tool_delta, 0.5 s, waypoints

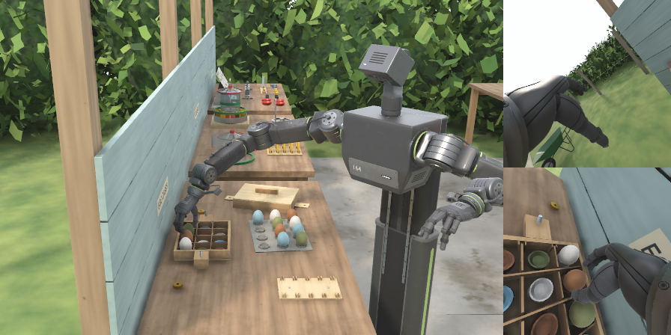R -223 801 1719, 0 100 0, -68 0 -73, 48, tips 13 8 105, 20 68 105, 6 69 105, -9 36 48, -18 34 44. L 434 561 1139, -47 82 -33, 67 57 48, 81, tips 13 11 103, 20 -89 104, 5 -90 105, -8 -34 56, -18 -32 50. Base. Camera 882, 0 32 95, 100 0 0

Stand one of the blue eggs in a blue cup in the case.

R527296466500500495504t500498500i500503500m500503500r500499506l500499505 L500500499t500500500i500500500m500500500r500500500l501500500 B500500500
